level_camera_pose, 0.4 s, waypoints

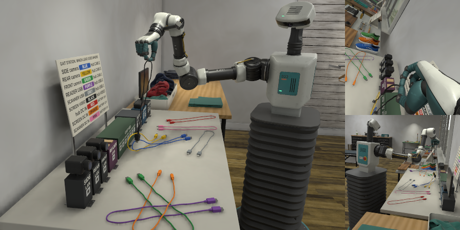R -104 112 1146, -7 98 -19, -55 -20 -81, 0, tips 18 36 107, 22 49 107, 6 45 63, -10 43 56, -22 42 51. Base. Camera 1325, 1 28 96, 100 -2 0
R474528536493598481445480419000t500500500i500500500m500500500r500500500l500500500 B500500500

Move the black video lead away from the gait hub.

R502527536517598487461495408000t499506496i499495496m500500501l501499500
